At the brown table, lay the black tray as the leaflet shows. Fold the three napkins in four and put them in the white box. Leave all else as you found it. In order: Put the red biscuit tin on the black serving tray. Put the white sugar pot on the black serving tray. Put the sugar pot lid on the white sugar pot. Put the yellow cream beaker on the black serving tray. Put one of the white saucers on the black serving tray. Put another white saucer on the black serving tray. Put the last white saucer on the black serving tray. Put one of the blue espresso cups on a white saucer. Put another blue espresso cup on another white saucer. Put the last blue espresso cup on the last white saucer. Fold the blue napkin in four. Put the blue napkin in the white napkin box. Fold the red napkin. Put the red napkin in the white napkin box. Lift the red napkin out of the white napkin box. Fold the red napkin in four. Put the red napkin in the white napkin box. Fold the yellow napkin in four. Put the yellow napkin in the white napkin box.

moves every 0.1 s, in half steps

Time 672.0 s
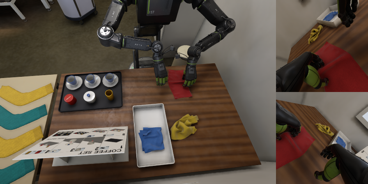C563 R539682366500600500534500406056t515512625i521582626m504582625r488583621l472585609e455624401 L585696369500600499502501600041t514484624i521428625m504428625r488430622l472428609e646638442

Lt503472493i499516496m500509498r500506500l500506500
Lt503470492i499516496m500510498
Lt502483495i500511498m500508499r500505500l500505500
Lt500499501i500504500r500507500l500507500
Lt499506503i500502501m500503501r500507500l500507500
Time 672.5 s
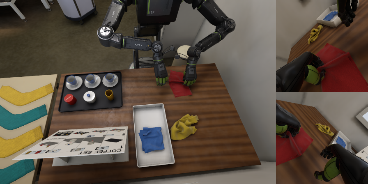C563 R539682366500600500534500406056t515512625i521582626m504582625r488583621l472585609e455624401 L585696369500600498502502600002t516459619i521443623m504440623r488439622l472437609e646638442

Lt499507503i500501501m500502501r500506500l500506500
Lt499507503r500505500l500505500
Lt500505502i500499501m500501501
Lt500504501i500499501r500503499l501502500
Lt500505501i500498501m500500501l501502500
